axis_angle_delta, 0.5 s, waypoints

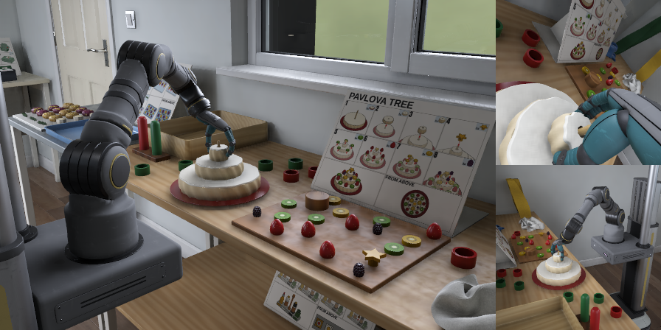R 511 204 115, 0 0 -100, 34 -94 0, 50, tips 13 8 104, 18 70 105, 3 71 105. Base. Camera -300 -832 515, 63 71 -32, 75 -67 -1

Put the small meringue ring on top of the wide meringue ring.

position: 0.0 0.0 -0.1; gripper: 5.9; thumb: -0.1 -0.6 0.0; index: 0.0 0.6 0.0; middle: 0.0 0.6 0.0
base: 0.0 0.0 0.0
